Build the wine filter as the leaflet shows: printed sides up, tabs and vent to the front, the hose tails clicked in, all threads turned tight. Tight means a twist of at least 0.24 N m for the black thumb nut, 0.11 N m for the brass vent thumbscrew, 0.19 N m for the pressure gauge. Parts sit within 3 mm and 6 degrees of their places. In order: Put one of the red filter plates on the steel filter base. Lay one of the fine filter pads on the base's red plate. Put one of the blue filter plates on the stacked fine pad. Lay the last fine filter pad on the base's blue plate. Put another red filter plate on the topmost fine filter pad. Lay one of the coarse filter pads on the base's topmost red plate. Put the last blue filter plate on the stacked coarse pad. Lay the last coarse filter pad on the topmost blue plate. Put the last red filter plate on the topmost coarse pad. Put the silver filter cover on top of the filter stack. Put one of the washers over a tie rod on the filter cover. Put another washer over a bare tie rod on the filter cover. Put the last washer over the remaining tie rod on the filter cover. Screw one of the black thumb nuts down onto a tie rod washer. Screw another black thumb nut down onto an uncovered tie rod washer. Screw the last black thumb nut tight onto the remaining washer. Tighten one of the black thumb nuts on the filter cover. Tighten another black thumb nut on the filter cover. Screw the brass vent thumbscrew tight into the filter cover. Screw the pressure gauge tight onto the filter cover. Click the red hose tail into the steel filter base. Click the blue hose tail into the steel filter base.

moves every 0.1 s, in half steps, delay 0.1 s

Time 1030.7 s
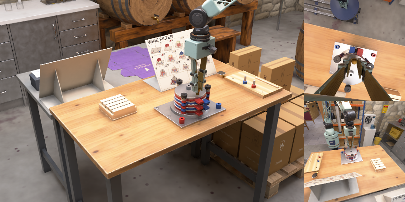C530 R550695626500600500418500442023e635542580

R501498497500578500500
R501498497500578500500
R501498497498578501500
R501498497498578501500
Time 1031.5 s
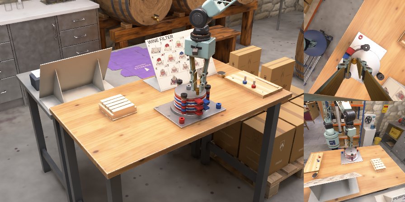C530 R551695626500600500418500557023e635542580

R498498497500578500500
R499498498498578501500
R499498498498578501500
R499498498498578501500
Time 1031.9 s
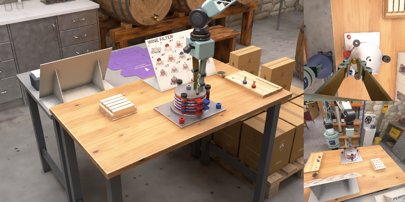C530 R551695626500600500466500594023e635542580

R499498498500578500500
R499498498500570500500
R499498498498558501500
R499498498498538501500
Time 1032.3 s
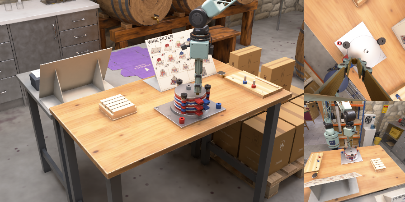C530 R551695626500600500521500598023e635542580

R499498498500516500500
hold
hold
R499498498500500500510
R499498498500500500509
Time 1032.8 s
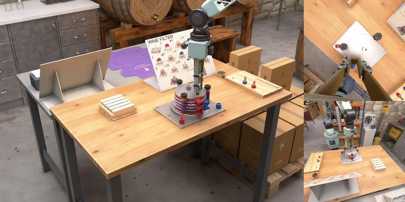C530 R551695626500600500533500594023e635542580

hold
hold
R500500500500492500500
R500500500500464500500
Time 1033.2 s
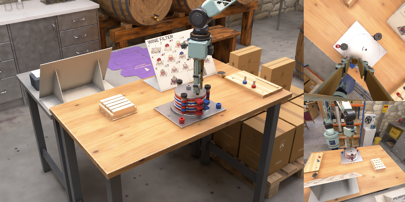C530 R551694626500600500534500594033e635542579

R500500500498436501500
R500500500498424501500
R501500502500422500500
R500500500500422500500
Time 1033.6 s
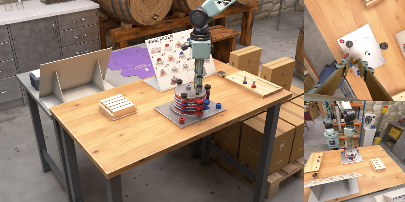C530 R551694626500600500492500600032e635542580

R500500500500422500500
R500500500500422500500
R500500500500422500500
R500500500500422500500
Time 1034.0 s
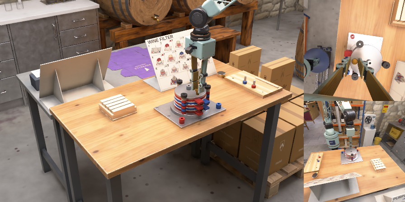C530 R551694626500600500437500577032e635542580

R500500500500422500500
R500500500500422500500
R500500500500422500500
R500500500500422500500
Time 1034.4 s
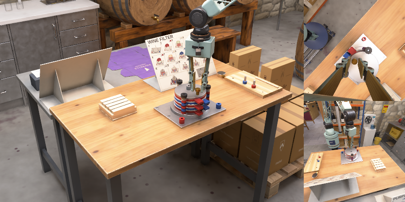C530 R551694626500600500404500527032e635542580

R500500500500422500500
R500500500500422500500
R500500500500422500500
R500500500500422500500
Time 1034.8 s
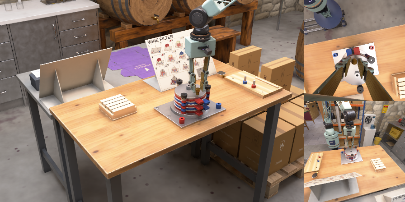C530 R551694626500600500406500467032e635542580

R500500500500422500500
R500500500500422500500
R500500500500422500500
R500500500500422500500
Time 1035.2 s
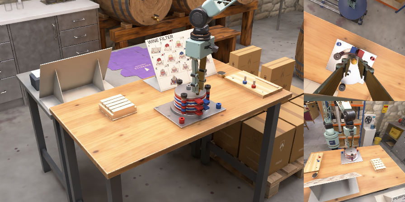C530 R551694626500600500442500418032e635542580

R500500500500422500500
R500500500500422500500
R500500500500422500500
R500500500500422500500
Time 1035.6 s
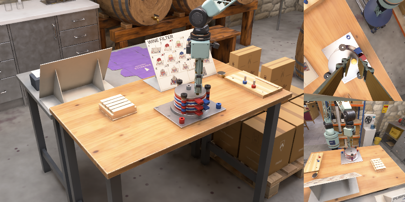C530 R551694626500600500500500400032e635542580

R500500500500422500500
R500500500500422500500
R500500500500422500500
R500500500500422500500
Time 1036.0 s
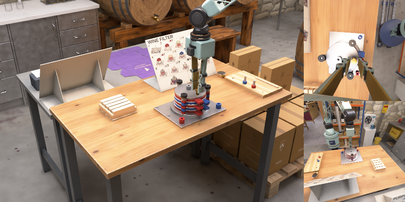C530 R551694626500600500557500418032e635542580

R500500500500422500500
R500500500500422500500
R500500500500422500500
R500500500500422500500
